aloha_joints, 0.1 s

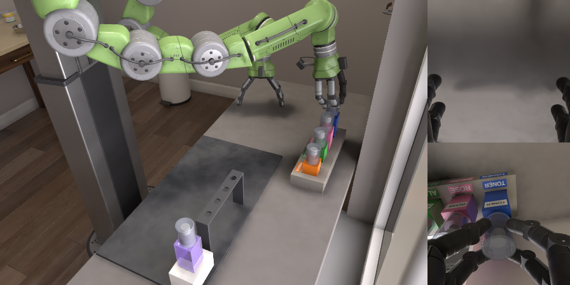R joints -31 57 13 37 130 118 94, 675 106 899, 26 -5 -96, 26 97 2, 16, tips 20 -15 145, 18 16 146, -18 14 145, -18 -14 144. L joints 12 -32 76 70 128 152 -61, 430 228 801, 3 -17 -99, 99 16 0, 126, tips 18 74 147, 18 -74 147, -18 -74 147, -18 74 147. Torso joints 609. Base. Camera 687 -863 1453, -31 74 -59, 94 34 -6
[0.209, -0.554, 1.326, 1.224, 2.227, 2.647, -1.071, 1.00, 0.018, 0.074, 0.147, 0.018, -0.074, 0.147, -0.018, -0.074, 0.147, -0.018, 0.074, 0.147, -0.537, 1.003, 0.232, 0.651, 2.269, 2.066, 1.638, 0.12, 0.020, -0.015, 0.145, 0.018, 0.016, 0.146, -0.018, 0.014, 0.145, -0.018, -0.014, 0.144, 0.609, 0.000, 0.000, 0.000]

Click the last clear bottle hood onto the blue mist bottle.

[0.210, -0.554, 1.327, 1.223, 2.227, 2.648, -1.071, 1.00, 0.018, 0.074, 0.147, 0.018, -0.074, 0.147, -0.018, -0.074, 0.147, -0.018, 0.074, 0.147, -0.534, 1.005, 0.211, 0.648, 2.291, 2.040, 1.654, 0.00, 0.019, -0.003, 0.140, 0.018, -0.003, 0.137, -0.018, -0.003, 0.137, -0.018, 0.003, 0.137, 0.609, 0.000, 0.000, 0.000]
